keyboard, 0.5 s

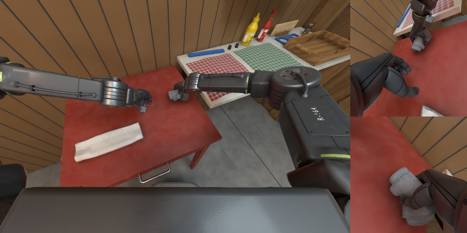R 20 532 474, -2 100 3, -51 -4 86, 23, tips 14 27 104, 17 79 107, 3 46 106, -11 58 102, -23 60 92. L -125 434 326, 0 100 0, -32 0 -95, 41, tips 12 -13 105, 18 -66 105, 3 -66 105, -10 -66 102, -24 -68 91. Base. Head 0 57. Camera 1348, 0 84 54, 100 0 0

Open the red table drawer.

R> d6 r40 s8 x19 index 0 -1 0 L> x1
